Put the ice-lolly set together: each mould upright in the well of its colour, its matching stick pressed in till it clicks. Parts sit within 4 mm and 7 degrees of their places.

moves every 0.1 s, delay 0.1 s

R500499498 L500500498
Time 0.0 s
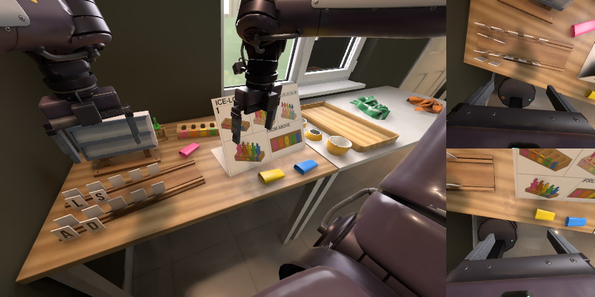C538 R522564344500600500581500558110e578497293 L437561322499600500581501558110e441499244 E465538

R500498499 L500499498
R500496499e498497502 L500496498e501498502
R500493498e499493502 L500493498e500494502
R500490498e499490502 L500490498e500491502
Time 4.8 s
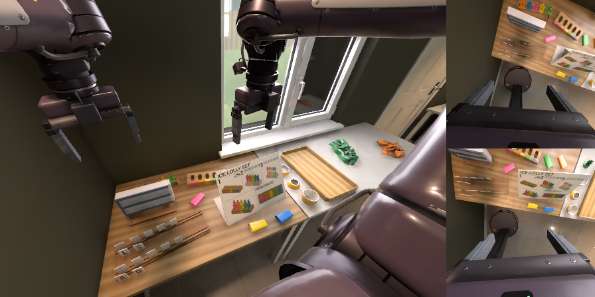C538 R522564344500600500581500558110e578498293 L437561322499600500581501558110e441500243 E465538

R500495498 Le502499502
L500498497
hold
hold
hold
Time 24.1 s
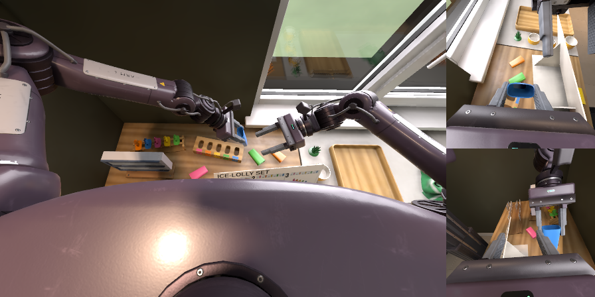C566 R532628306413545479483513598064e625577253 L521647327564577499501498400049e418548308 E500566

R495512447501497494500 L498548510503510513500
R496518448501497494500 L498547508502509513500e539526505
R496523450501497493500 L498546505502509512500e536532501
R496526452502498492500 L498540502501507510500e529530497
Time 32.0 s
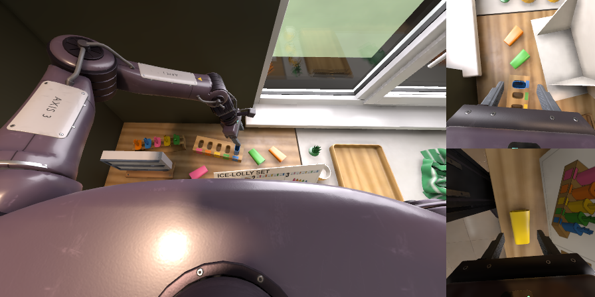C566 R534699236496600500504500600067e612598223 L521662333536593492478500402068e437556313 E500566

R498523500
R498523500501500500460
R499519499501500499460
R499513499500500499460
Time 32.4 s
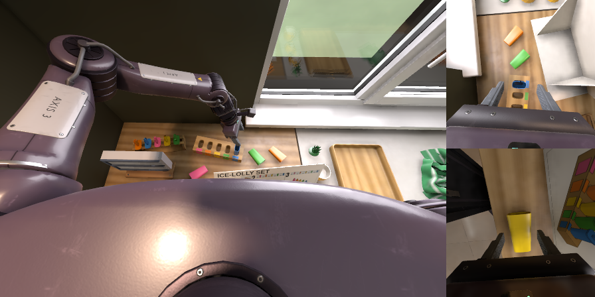C566 R534709236496600500504500600067e608601222 L521662333536593492478500402068e437556313 E500566

R499507499
hold
R499500499500501500460
R499499499500500500460
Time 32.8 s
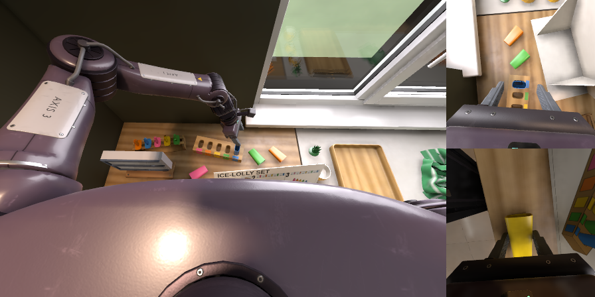C566 R534713236497600500504500600046e606603222 L521662333536593492478500402068e437556313 E500566

R500499499500500500490
R500500499500500500490
R499500499500500500490
hold
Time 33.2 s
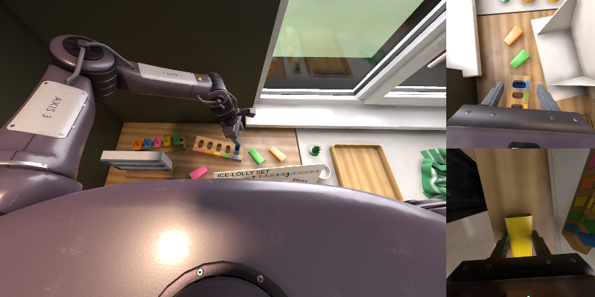C566 R534713236496600500505500600045e606603222 L521662333536593492478500402068e437556313 E500566

hold
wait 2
R499491499500499501500
R499483499500498504500
R498480501499496509500
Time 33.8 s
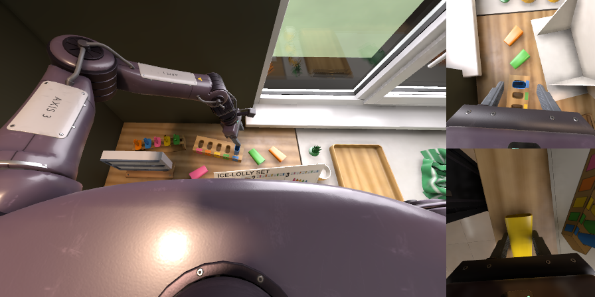C566 R534711236496600500504500600045e607602222 L521662333536593492478500402068e437556313 E500566

R496479503497494514500
R496475506496493516500
R496470507496492517500
R496465510496493517500
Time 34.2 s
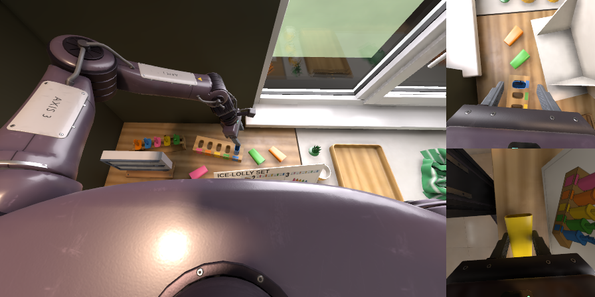C566 R532701238478597496496504600045e615594224 L521662333536593492478500402068e437556313 E500566

R496462513495494517500
R496457516495494518500
R497453519495495518500
R497451522495496517500
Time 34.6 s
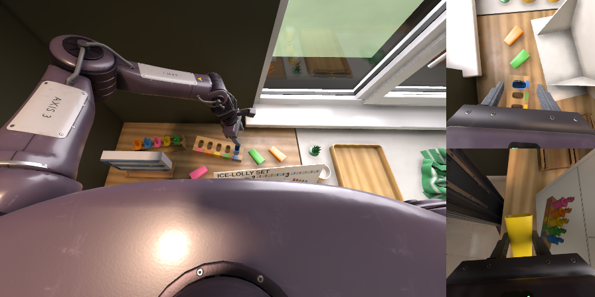C566 R531685244454588486484507599045e623583230 L521662333536593492478500402068e437556313 E500566

R497450524496497516500
R498451527497499514500
R498452530497500513500
R497454533497501512500
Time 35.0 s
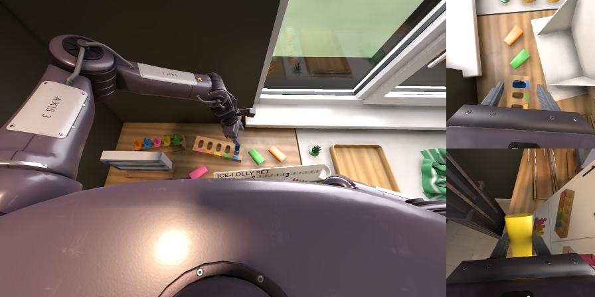C566 R531661256434572478478509597045e630568238 L520662333536593492478500402068e437556312 E500566

R497455535498502512500
R498457537499503511500
R498460540500504509500
R497464544500506508500
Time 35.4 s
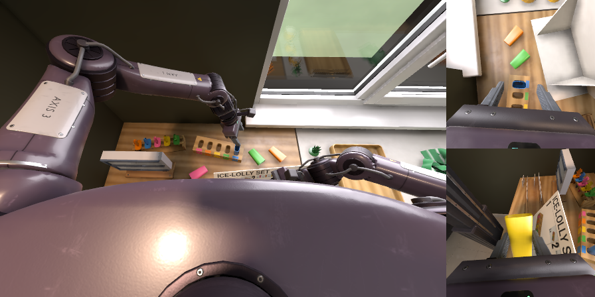C566 R530644269424561478479509597045e631561241 L520662333536593492478500402068e437556312 E500566

R497468548501507508500
R497475552502508507500
R497482554503510505500 L499497499
R496493555504511503500 L498489499501500499500
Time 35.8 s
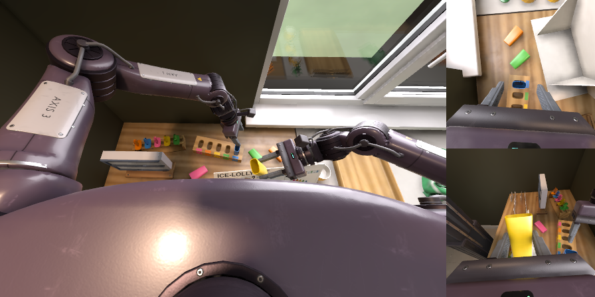C566 R530630290416553486487507599045e631563243 L520662333536593492478500402068e437556312 E500566

R496504555506512502500 L496477500502501498500
R495516552507512501500 L490465501503501495500
R496526549507513499500 L486455500505502492500
R495533544507513498500 L490450498505503491500e466478491
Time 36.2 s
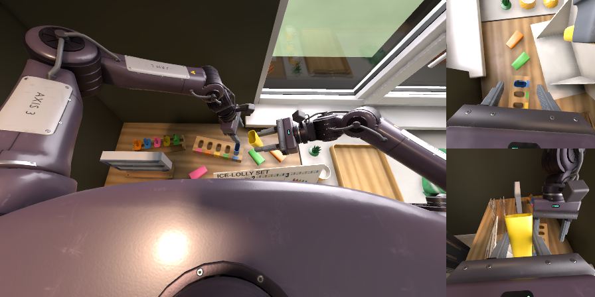C566 R528632314413550504504499600045e626576247 L518653333540592494477503403068e429551311 E500566

R496535537508512497500 L498452495504503491500e474480491
R499528525507511497500e489517502 L508467493503502492500e486489494
R501517513505508497500 L513482493502501494500
R501507505503505498500 L510493496
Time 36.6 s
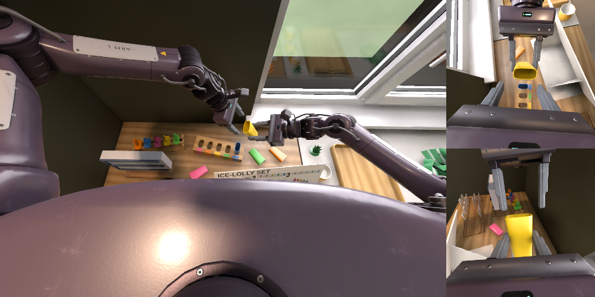C566 R528644330417551524521489597045e621587250 L518633332551586498475513404068e418543308 E500566

L503499498500500499500
R499500499
hold
hold
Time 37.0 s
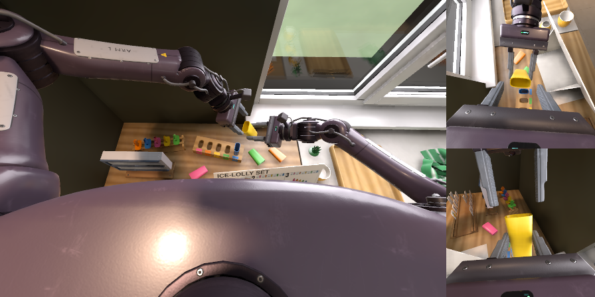C566 R528647332419551529525486596045e619588249 L520632331554584499475514404068e417544308 E500566

hold
L504506499
L509513499
L511517498500500501500
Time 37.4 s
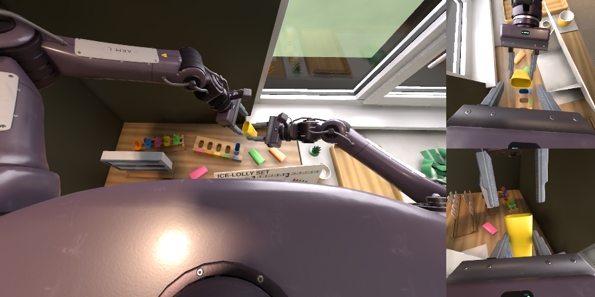C566 R528647332419551529525486596045e620588249 L521633332554584499475514404068e419545308 E500566

L510518498500500501460
L508515499500500500460
L505510499500500500460
L502504498
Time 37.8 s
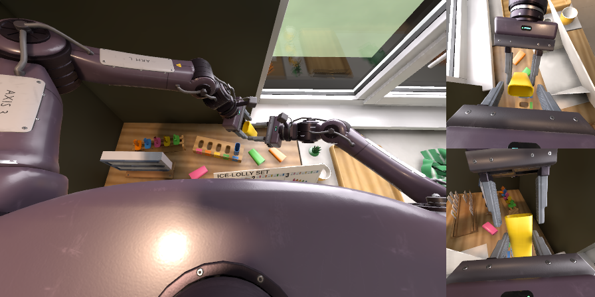C566 R528647332419551529525486596045e619588249 L526641331553585498475514404068e425550310 E500566

hold
L499499499500500499460
R499499499 L499499499500500499490
L499499499500500500490
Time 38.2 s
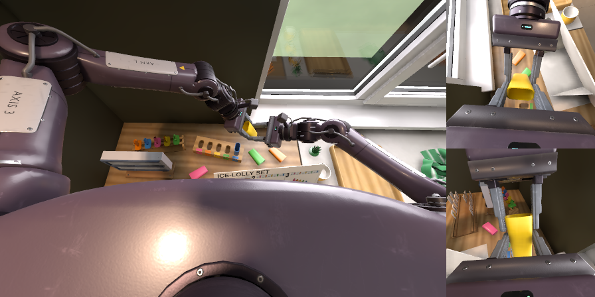C566 R528647332419552529525486596045e620588249 L527642331553585498475514404050e425550310 E500566

L499499499500500500490
hold
hold
R499499499501500500519
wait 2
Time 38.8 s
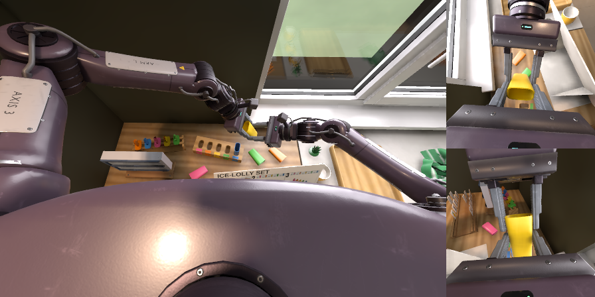C566 R528647332419551529525486596045e620588249 L527642331553585499475514404049e425550310 E500566

hold
hold
hold
hold
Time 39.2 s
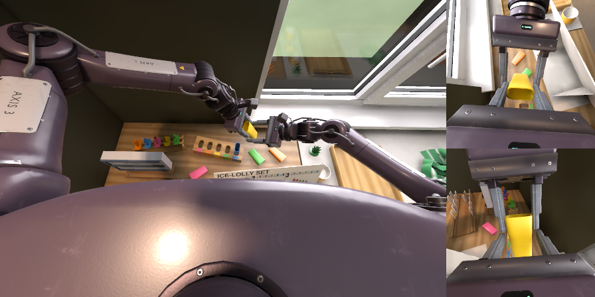C566 R528647332419551529525485596064e620588249 L527642331553585498475514404049e425550310 E500566

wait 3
R503497497
R510492494
R518487492499502499500 L497503502501500501500
R526484491496505498500 L492509507503499504500
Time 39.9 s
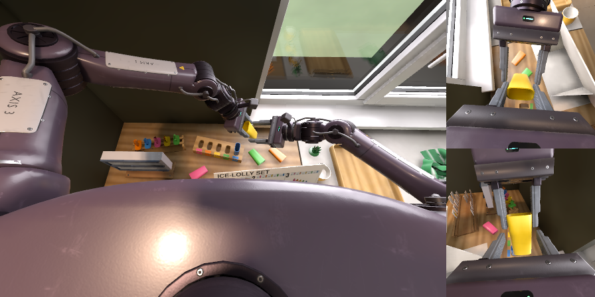C566 R531645331419551529525486596064e621586247 L527642331553585498475514404049e425550310 E500566

R527485492494508497500 L485519512504497507500
R523489494492511497500 L479528515504496511500e514503503
R518493496491513496500 L472535515503496514500e521503505
R517495497491514496500 L468537512502497516500
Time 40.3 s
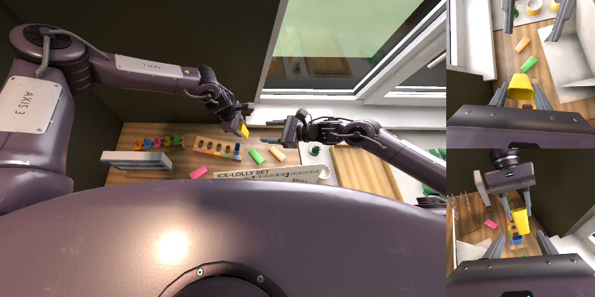C566 R542640328426558534538494592064e628573243 L520653337541591505477515404049e428551311 E500566

R516496497491514495500 L466537507500497517500
R516496497491513495500 L465536501499498517500
R516496497492513495500 L466536498497498516500
R516497497492513494500 L467535495496499515500
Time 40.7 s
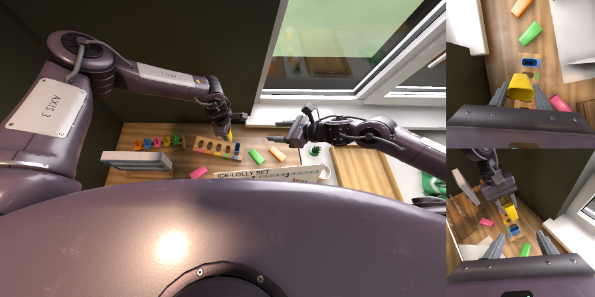C566 R549638327439568540556503583064e631563241 L505669340517598505477509403049e437555312 E500566

R513498497493511495500 L473531494496499513500
R508498498495508496500 L482523495498499509500
R503499498497505497500 L491514497499500504500
R501499498 L496506498
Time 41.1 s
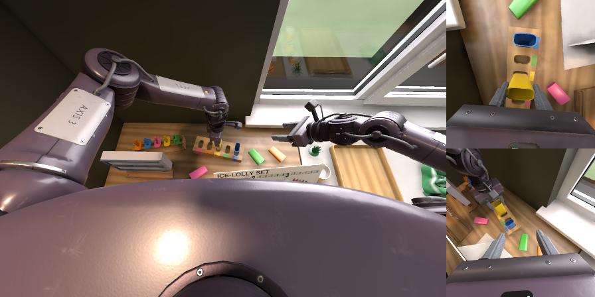C566 R554638327450576541568506573064e631557241 L496681339501600500478500402049e444562312 E500566

L498501499500500500500
L499498499
hold
L499501499
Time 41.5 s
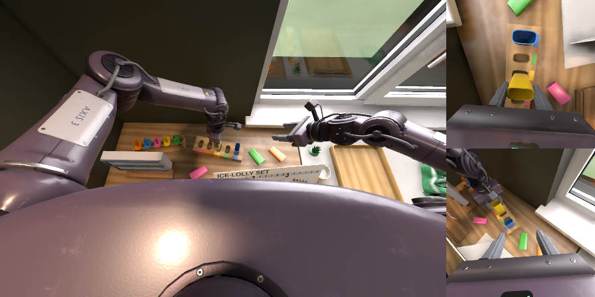C566 R555638327450576541569506572064e632557242 L495682338500600500478500403049e445563311 E500566

L498504500
L498506500
L499506499
L499506499
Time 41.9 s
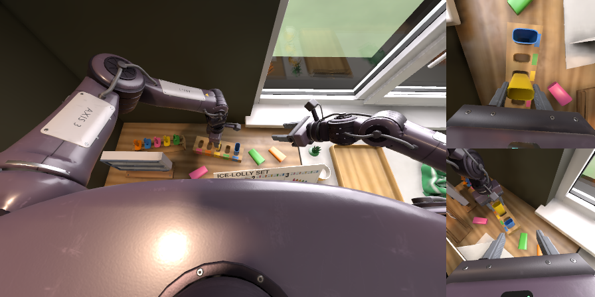C566 R555638327450576541569506572064e631557242 L495684339500600500478500403049e445564311 E500566

L499506499
L499508499e502513497
L499512499e503517496
L499514498e507516496
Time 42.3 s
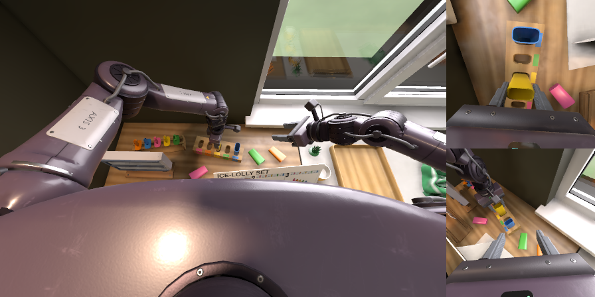C566 R555638327450576541569506572064e631557242 L495688339500600500478500403049e446568310 E500566

L499514499
L499511499
L499507498500499500500
L499503499
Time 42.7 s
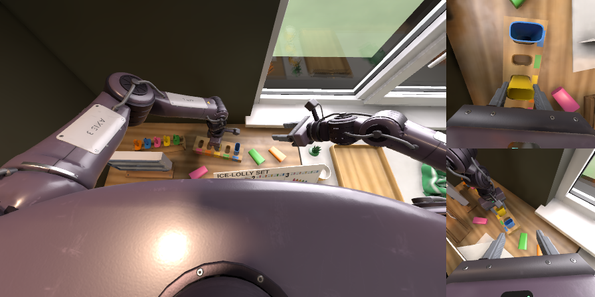C566 R555638327450576541569506572064e631557242 L495694339500600500478500402049e448573309 E500566

hold
L499500499
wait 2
R499499499500500500503 L499498499500500500519
R499498499
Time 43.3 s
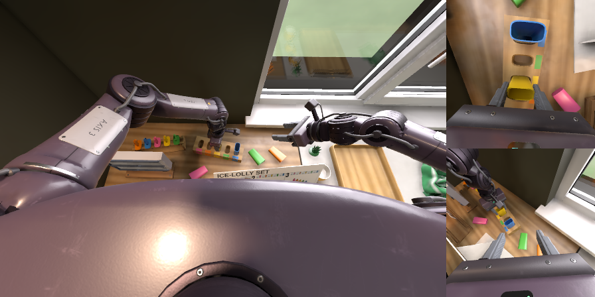C566 R555638327450576541569506572064e631557242 L495695339500600500478500402049e449574308 E500566

R498493498500498500500
R494491497499495500500 L499497498
R483499497499490500500 L499488498
R472510497499485500500 L498477499
